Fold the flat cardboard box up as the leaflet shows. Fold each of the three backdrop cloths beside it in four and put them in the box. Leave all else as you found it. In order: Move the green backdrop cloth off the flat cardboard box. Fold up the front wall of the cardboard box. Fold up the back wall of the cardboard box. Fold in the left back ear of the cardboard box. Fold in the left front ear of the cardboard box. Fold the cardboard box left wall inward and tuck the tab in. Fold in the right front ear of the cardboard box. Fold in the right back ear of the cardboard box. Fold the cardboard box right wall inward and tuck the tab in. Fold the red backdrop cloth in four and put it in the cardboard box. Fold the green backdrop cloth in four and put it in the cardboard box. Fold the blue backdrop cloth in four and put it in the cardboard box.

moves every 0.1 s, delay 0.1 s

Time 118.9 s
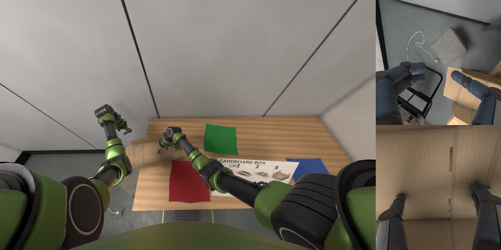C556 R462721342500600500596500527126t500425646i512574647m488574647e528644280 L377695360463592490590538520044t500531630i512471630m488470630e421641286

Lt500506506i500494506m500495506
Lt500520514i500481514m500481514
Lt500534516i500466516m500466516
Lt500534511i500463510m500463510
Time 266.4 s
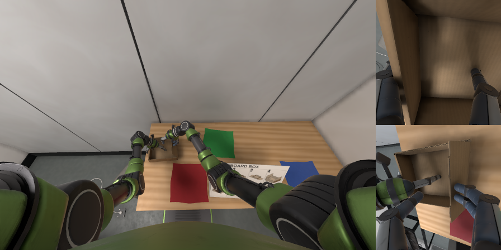C556 R464710351467594497594533508060t500461645i512538646m488539647e537647278 L435740349502600500600498508126t500575646i512426647m488426647e436651270

Ri500496500m500496501 Lm500505502
R501500500t500505500i500499500m500499500
R506499501i500500501
R513499501t500505500m500500499 L499509497t500488504
R522498502501500499500t500505500
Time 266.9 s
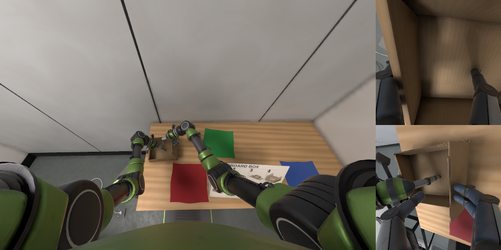C556 R466709351467594497594533508056t500466645i512538647m488538647e538647278 L435740349502600500600498508126t500575646i512426647m488426647e437651271

R528498503t500505500
R532498503t500501500i500498499m500498500
R534499503t500503499i500495499m500495500
R534499503t500503499
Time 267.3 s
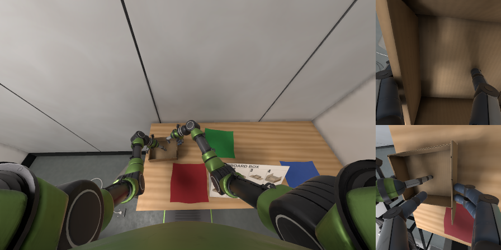C556 R476708352468595498594532508051t500469645i512537646m488537646e542649275 L435740348502600500600498508126t500575646i512426647m488426647e437651270

R534500503t500506499i500494500m500494500
R534501503t500506499i500494499m500494499
R533501503499499501500t500506499i500493499m500493499
R533502503t500506499i500493499m500493499
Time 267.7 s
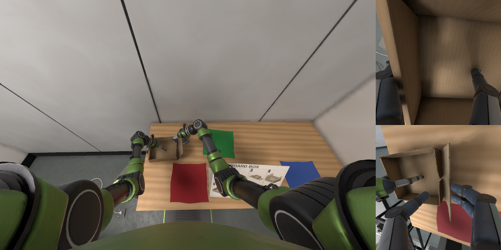C556 R487709353467595498594533508038t500476644i512531646m488531646e545650274 L435740348502600500600498508126t500575646i512426647m488426647e437651270

R533503503500500502500t500506499i500493499m500493499
R534505502500500502500t500493502i500499501m500499501
R532508502500500503500
R527514502499500504500t500492502
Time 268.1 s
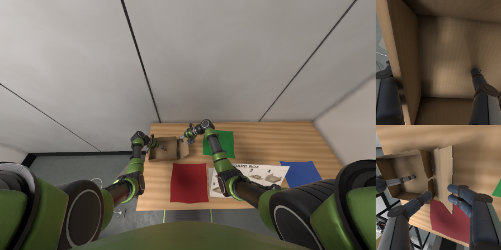C556 R498710354465594498593535509036t500474645i512527646m488527646e549651273 L435740348502600500600498508126t500575646i512426647m488426647e436651270

R520519502499500504500
R512520502499500504500
R506517501500500503500
R501511500
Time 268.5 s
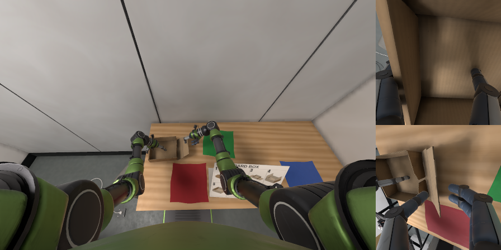C556 R503716354460592497591540508039t500471646i512528646m488528646e551650275 L435740348502600500600498508126t500575646i512426647m488426647e436651270

hold
Lm500504502
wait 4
R499501501
R498501501
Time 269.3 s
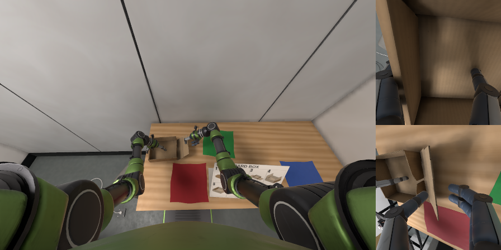C556 R503717354460592497591540508039t500471646i512528646m488528646e551650275 L435740348502600500600498508126t500575646i512426647m488426647e436651270

hold
hold
R499500500
Lt500489504
hold
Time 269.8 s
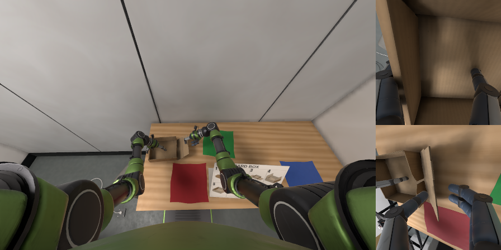C556 R502717354460592497591540508039t500471646i512528646m488528646e551650275 L435740348502600500600498508126t500575646i512426647m488426647e436651270

R501500500
R505500500500500501500
R510499500499500503500
R517500500499500505500
R521501501499500507500 Li500506503
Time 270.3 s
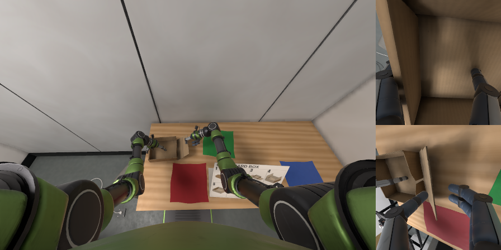C556 R505717354457590496590543508039t500471646i512528646m488528646e552650276 L435740348501600500600499508126t500575646i512426647m488426647e437651270

R522506501499500508500 Lm500504501
R519512501499500508500
R513518501499500507500
R507520500499500506500
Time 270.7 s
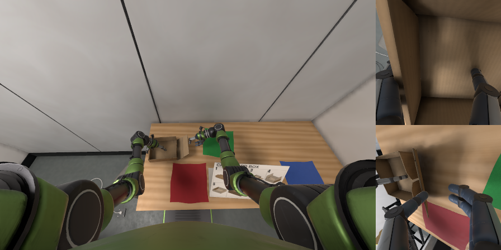C556 R512720355450586495586551508039t500471646i512528646m488528646e555648279 L435740348501600500600499508126t500575646i512426647m488427646e436651270

R502518500500500505500
R499514500 Li500507502
R499509500
hold
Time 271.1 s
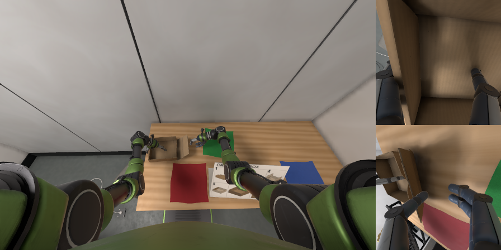C556 R512725355446584495583555508039t500471646i512528646m488528646e555646283 L435740348501600500600499508126t500575646i512426647m488426646e436651270

Lm500503502
R499500500
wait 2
R497499500
R495499500 Li500506502
R493498499
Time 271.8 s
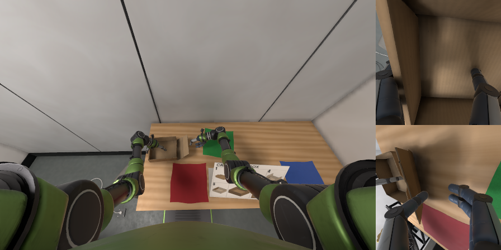C556 R512726355446584495584554508039t500471646i512528646m488528646e555646283 L435740348501600500600499508126t500575646i512426647m488426647e436651270

R492498499
R492497499
R492497499
R492497499
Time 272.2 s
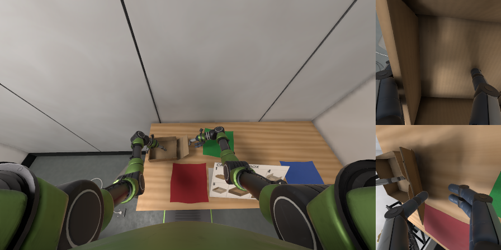C556 R509725355446584495584554508039t500471646i512528646m488528646e554647282 L435740348502600500600499508126t500575646i512426646m488426647e436651270

R492497499 Li500506503
R492498499
R492498499
R492498499 Lm500503501
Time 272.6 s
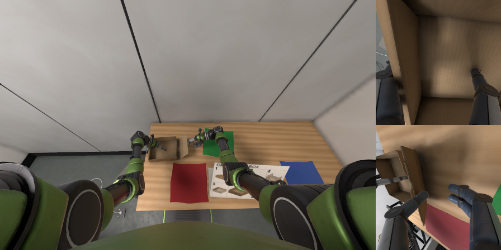C556 R507724354446584495584554508039t500471646i512528646m488528646e554647282 L435740348501600500600499508126t500575646i512426647m488426647e436651270

R492497500t500499500 Li500506502
R492497500
R492497500 Lm500503501
R492497499
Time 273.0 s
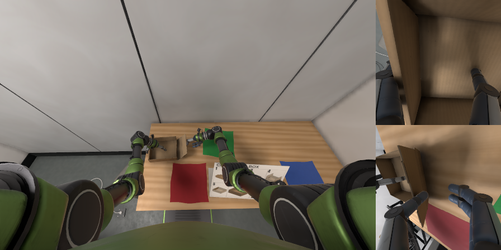C556 R505723354446584495584554508040t500471645i512528646m488528646e553648281 L435740348501600500600499508126t500575646i512426647m488426647e436651270

R492497499
R492497499
R492498499
R491498499
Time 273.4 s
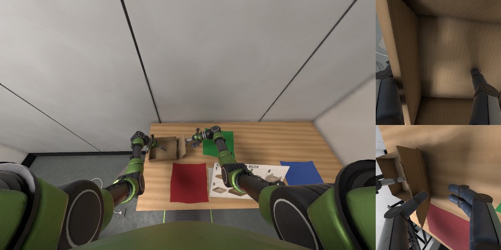C556 R503722354446584495584554508040t500471645i512528646m488528646e552648280 L435740348502600500600498508126t500575646i512426647m488426646e436651270

R491497499
R492497499
R492497499
R492497499
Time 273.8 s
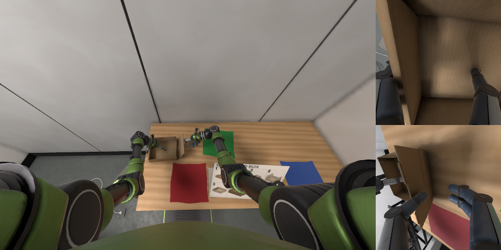C556 R500721354446584495584554508040t500471645i512528646m488528646e551648279 L435740348502600500600498508126t500575646i512426647m488426646e436651270

R492497500
R492498500 Lt500490503
R492498499
R492498499 Lt500490504
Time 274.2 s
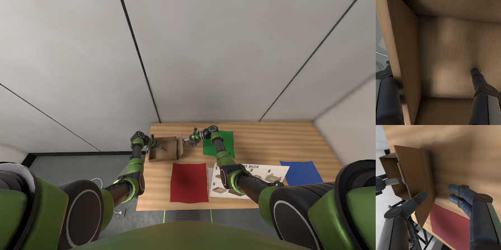C556 R498720354446584495584554508040t500471645i512528646m488528646e551648279 L435740348501600500600499508126t500575645i512426647m488426646e436651270

R492498499
R492498499
R492498499
R492498500
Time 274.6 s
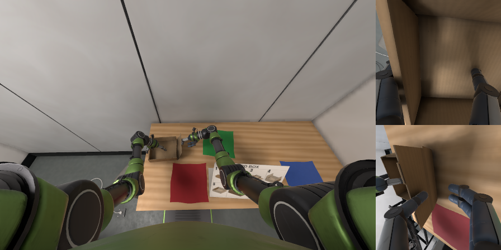C556 R496720353446584495584554507040t500471645i512528646m488528646e550648279 L435740348501600500600499508126t500575646i512426647m488426646e437651270

R491498500
R491498500
R491498499500500499500t500501500
R492498499
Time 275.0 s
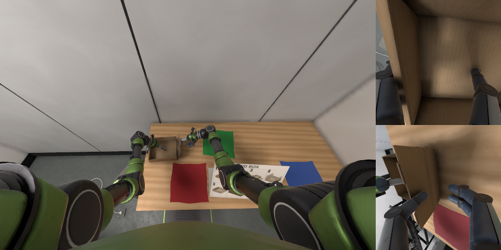C556 R493719353446584495584554508040t500471645i512528646m488528646e549648278 L435740348502600500600498508126t500575646i512426647m488426646e436651270

R492498499
R492499499
R491499499t500499500
R491500499500500499500
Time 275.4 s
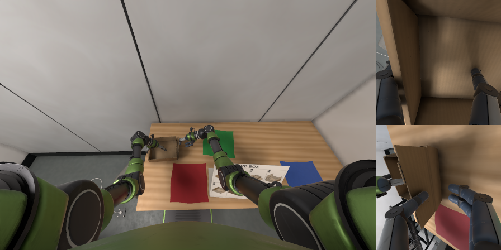C556 R491719353446584495584554507039t500472645i512528646m488528646e548649278 L435740348502600500600498508126t500575646i512426647m488426646e436651270

R491500500
R492500500
R492500499
R491501499500500499500t500498500
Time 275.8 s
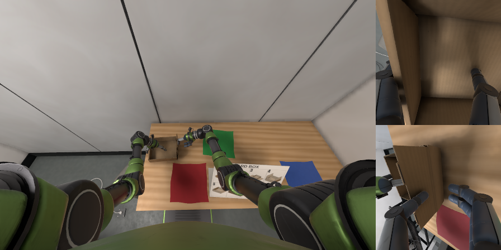C556 R488719353447585495584553508039t500472645i512528646m488528646e548648278 L435740348502600500600498508126t500575646i512426647m488426646e436651270

R491501499 Lt500489503i500505502
R491501499
R492502499
R492502499500500499500 Lm500503502
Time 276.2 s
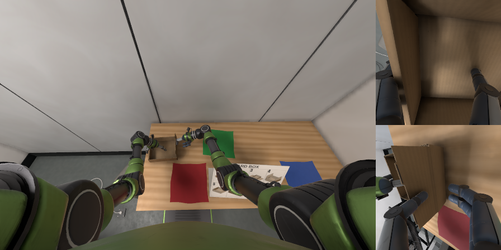C556 R486719353448585495585553508040t500471645i512528646m488528646e547648278 L435740348501600500600499508126t500575645i512426647m488426646e436651270

R492503499
R491503499t500499501 Lt500490504
R491503499500500499500
R492504499
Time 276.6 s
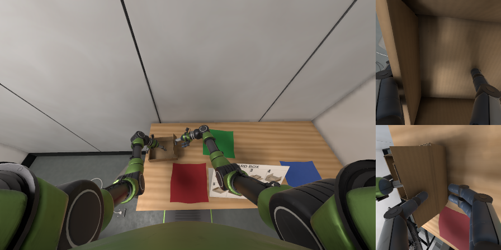C556 R483719352448585495585552508039t500471645i512528646m488528646e546648279 L435740348501600500600499508126t500575645i512426647m488426647e436651270

R493505499 Lt500490504
R493507499500500499500
R493507499
R493508499500500498500t500498500 Lt500490504
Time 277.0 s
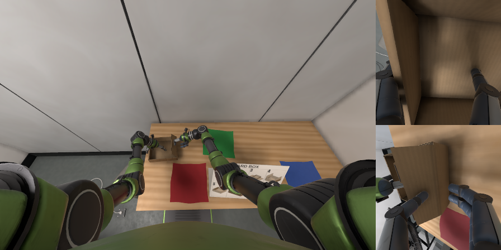C556 R481720352448586495585552508039t500471646i512528646m488528646e545647280 L435740349501600500600499508126t500575645i512426647m488426647e436651271

R493508499 Lm500503501
R493508499500500497500
R494508499500500497500t500499501
R494508499501500497500
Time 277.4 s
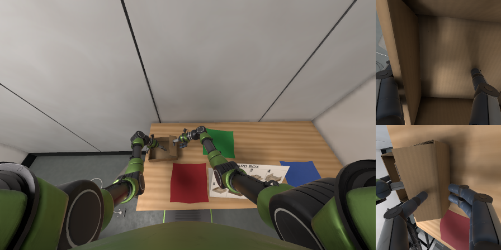C556 R480722352449586495586551508040t500470645i512528646m488528646e544647281 L435740349501600500600499508126t500575646i512426647m488426647e436651271

R494508499501500496500
R494508499500500495500
R494508499500500494500
R494508499500500494500
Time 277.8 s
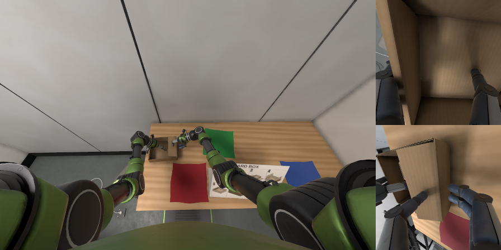C556 R478725352453588496588547508040t500471646i512528646m488528646e542646282 L435740349502600500600498508126t500575646i512426647m488426647e436651271

R494507499501500494500t500499500
R493507499501500492500
R493506499501500491500
R495505500
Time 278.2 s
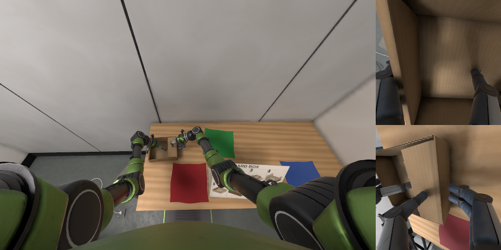C556 R476727352459591496591541508040t500470646i512528646m488528646e540646282 L435740348502600500600498508126t500575646i512426647m488426647e436651270

hold
hold
hold
R499501500500500499500
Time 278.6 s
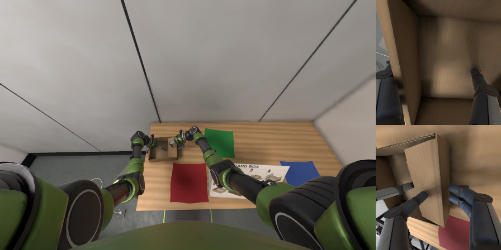C556 R476727352463593497593537508040t500470646i512528646m488528646e540646282 L435740349502600500600499508126t500575646i512426647m488426647e437651270

R499501500500500498500t500501500
R498503500500500496500 Lm500504501
R497505500501500493500
R496506500501500490500 Lt500491504
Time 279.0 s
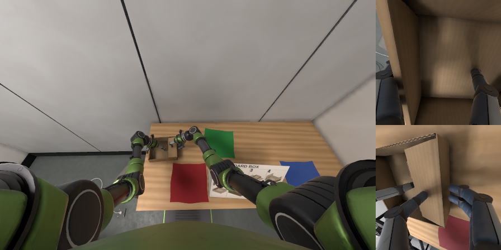C556 R476728352465594497593535508040t500471645i512528646m488528646e539646282 L435740349502600500600498508126t500575646i512426647m488426647e436651270

R496507500501500488500t500499500 Lm500503501
R496508499501500487500
R497509499501500487500 L500509497
R498509499501500488500
